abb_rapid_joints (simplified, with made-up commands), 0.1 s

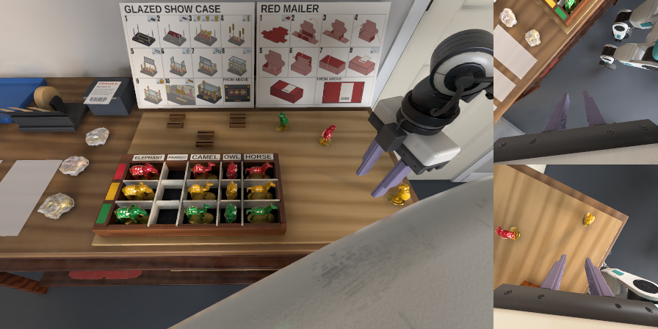R joints 64 100 -69 137 -91 83 137, 269 -382 109, 0 0 -100, -99 15 0, 45. L joints 82 83 -56 121 103 -112 159, 329 381 241, 0 0 -100, -88 -48 0, 32. Torso joints 336. Base. Head -25 53. Camera 137 -32 517, 55 -26 -80, -42 -91 0
T_ROB_R: MoveAbsJ [64.0,100.1,-69.3,137.1,-90.7,83.2,136.6], v10, fine, tool0;
T_ROB_R: g_MoveTo 44.6;
T_ROB_L: MoveAbsJ [81.7,82.8,-56.4,121.3,102.9,-112.1,159.0], v10, fine, tool0;
T_ROB_L: g_MoveTo 32.5;
Set_torso [335.6];
Set_base [0.0,0.0,0.0];
Set_head [-25.1,52.7];

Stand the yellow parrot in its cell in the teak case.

T_ROB_R: MoveAbsJ [62.8,109.6,-71.3,133.6,-88.6,78.6,140.1], v400, fine, tool0;
T_ROB_L: MoveAbsJ [81.7,82.8,-56.4,121.3,102.8,-112.1,159.1], v10, fine, tool0;
Set_head [-24.9,52.7];
